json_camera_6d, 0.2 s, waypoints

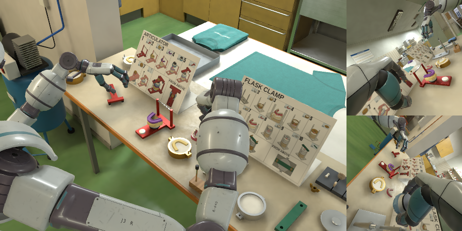R 151 10 1209, 31 60 74, -50 -56 66, 63, tips 21 15 153, 30 98 155, 5 100 155. L -259 -136 1550, 54 65 54, -84 40 36, 53, tips 21 -21 153, 30 -94 155, 6 -94 154. Base. Camera 1051, 0 -77 -64
{"right": {"position": [0.151, 0.010, 1.209], "rotation": [-0.805, 0.579, -0.125, -0.503, -0.556, 0.661], "gripper": 0.063, "thumb": [0.021, 0.015, 0.153], "index": [0.030, 0.098, 0.155], "middle": [0.005, 0.100, 0.155]}, "left": {"position": [-0.259, -0.136, 1.550], "rotation": [-0.017, 0.643, -0.766, -0.843, 0.403, 0.357], "gripper": 0.053, "thumb": [0.021, -0.021, 0.153], "index": [0.030, -0.094, 0.155], "middle": [0.006, -0.094, 0.154]}, "base": [0.000, 0.000, 0.000]}

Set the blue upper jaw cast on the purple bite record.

{"right": {"position": [0.105, -0.010, 1.235], "rotation": [-0.812, 0.571, -0.124, -0.497, -0.562, 0.661], "gripper": 0.049, "thumb": [0.020, 0.034, 0.151], "index": [0.029, 0.086, 0.153], "middle": [0.006, 0.092, 0.154]}, "left": {"position": [-0.259, -0.136, 1.550], "rotation": [-0.017, 0.643, -0.766, -0.842, 0.404, 0.358], "gripper": 0.052, "thumb": [0.021, -0.021, 0.153], "index": [0.030, -0.094, 0.155], "middle": [0.006, -0.094, 0.155]}, "base": [0.000, 0.000, 0.000]}
